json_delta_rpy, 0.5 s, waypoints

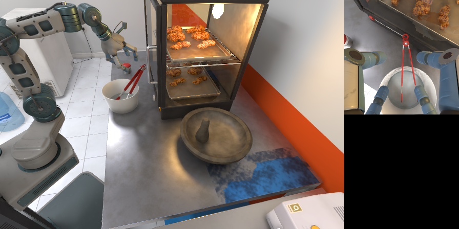R 577 -44 237, 47 -12 -87, -76 -55 -34, 80, tips 0 -50 157, 50 0 157, 0 50 157, -50 0 157. Camera -7 -674 670, 62 37 -69, 54 -84 4

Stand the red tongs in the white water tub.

{"arm": {"position": {"x": -34.3, "y": 34.2, "z": 31.2}, "rotation": {"roll": 4.8, "pitch": 8.4, "yaw": 1.6}, "thumb": {"thumb_x": 0.0, "thumb_y": -0.2, "thumb_z": 0.1}, "index": {"index_x": 0.0, "index_y": 0.0, "index_z": 0.2}, "middle": {"middle_x": 0.0, "middle_y": 0.3, "middle_z": -0.1}, "ring": {"ring_x": 0.1, "ring_y": 0.0, "ring_z": -0.3}}}
